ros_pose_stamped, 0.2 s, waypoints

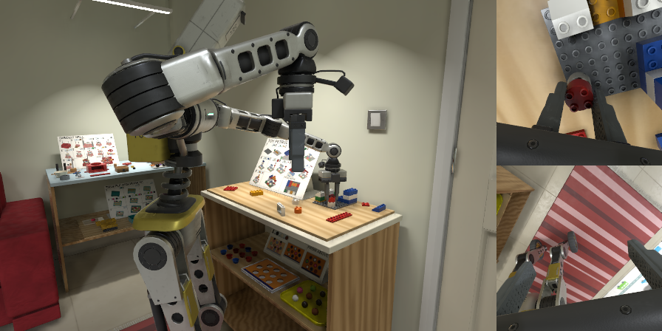R 349 -331 350, 0 0 -100, 0 -100 0, 110. L 553 395 60, 0 0 -100, 98 20 0, 30. Base. Camera 315 -889 442, -10 98 -18, 100 10 -2
right_pose: {position: {x: 0.3491, y: -0.3307, z: 0.3500}, orientation: {x: -1.000, y: 0.000, z: 0.000, w: 0.000}}
right_gripper: {position: 0.1100}
left_pose: {position: {x: 0.5529, y: 0.3951, z: 0.0603}, orientation: {x: 0.631, y: 0.776, z: -0.001, w: 0.000}}
left_gripper: {position: 0.0304}
base: {forward: 0.0000, left: 0.0000, turn_left: 0.000}

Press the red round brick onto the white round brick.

right_pose: {position: {x: 0.3491, y: -0.3306, z: 0.3499}, orientation: {x: -1.000, y: 0.000, z: 0.000, w: 0.000}}
left_pose: {position: {x: 0.5529, y: 0.3951, z: 0.0518}, orientation: {x: 0.631, y: 0.776, z: -0.001, w: 0.000}}
left_gripper: {position: 0.0003}
base: {forward: 0.0001, left: 0.0000, turn_left: 0.000}
